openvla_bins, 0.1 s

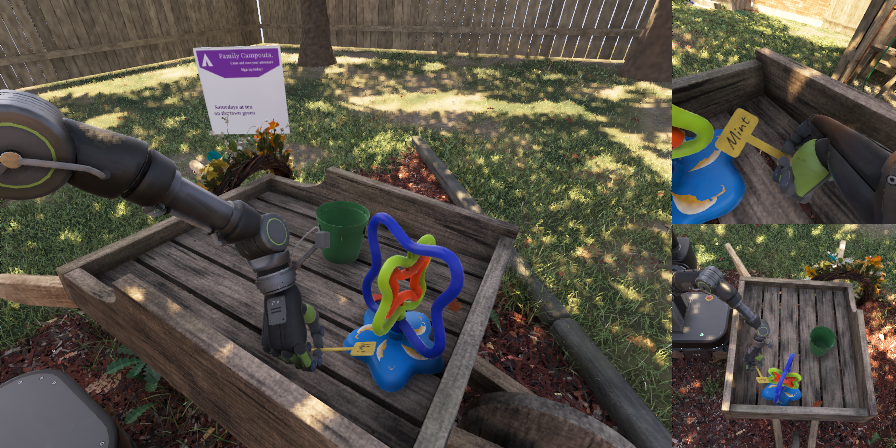R -27 213 567, 49 67 55, -13 68 -72, 0, tips 18 38 98, 22 57 95, 6 50 67, -12 46 60, -26 44 55. Camera 939, -3 -83 -56

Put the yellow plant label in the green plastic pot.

122 124 132 120 123 123 0 128 128 128 128 128 128 128 128 128 128 128 128 128 128 128
